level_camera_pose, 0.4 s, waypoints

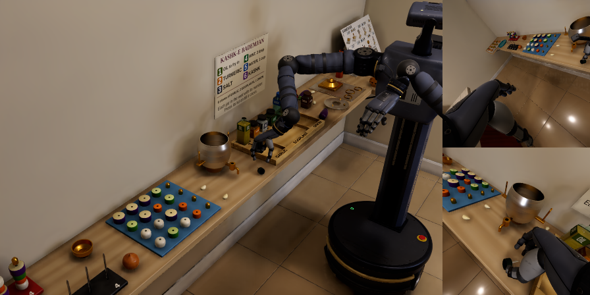R 182 1117 1687, -7 95 -31, -94 4 34, 25, tips 15 19 125, 15 75 125, 6 44 75, -10 40 66, -21 39 60. L 540 825 1458, 0 100 0, 86 0 51, 96, tips 15 12 123, 21 -106 124, 4 -106 125, -13 -107 122, -28 -104 102. Base. Camera 1192, 1 53 85, 100 -1 0
R545779672493595469406504534025t500500500i500500500m500500500r500500500l500500500 L635706615500600500586500551096t500500500i500500500m500500500r500500500l500500500 B500500500

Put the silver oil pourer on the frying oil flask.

R546779672500589455400504508025m500500499r500500499l500499500 L635706615500600500586500552096
